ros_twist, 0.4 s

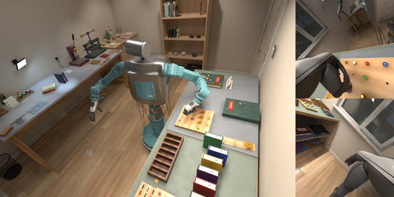R 465 -326 128, 0 0 -100, 100 0 0, 96, tips 15 -12 123, 21 106 124, 4 106 125. L 218 406 69, 2 -2 -100, -68 73 -3, 2, tips 18 -33 106, 18 -58 108, 7 -44 67. Base. Camera 1102 554 1014, -67 -38 -63, -37 92 -15

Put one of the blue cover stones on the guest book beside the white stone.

right_twist: {linear: {x: 0.000, y: 0.000, z: 0.000}, angular: {x: 0.00, y: 0.00, z: 0.00}}
right_gripper: {position: 0.096}
right_thumb: {thumb_x: 0.000, thumb_y: 0.000, thumb_z: 0.000}
right_index: {index_x: 0.000, index_y: 0.000, index_z: 0.000}
right_middle: {middle_x: 0.000, middle_y: 0.000, middle_z: 0.000}
left_twist: {linear: {x: -0.114, y: 0.213, z: 0.042}, angular: {x: 0.01, y: 0.00, z: 0.58}}
left_gripper: {position: 0.000}
left_thumb: {thumb_x: 0.000, thumb_y: 0.000, thumb_z: 0.000}
left_index: {index_x: 0.000, index_y: 0.000, index_z: 0.000}
left_middle: {middle_x: 0.000, middle_y: 0.000, middle_z: 0.000}
cmd_vel: {linear: {x: 0.000, y: 0.000}, angular: {z: 0.000}}
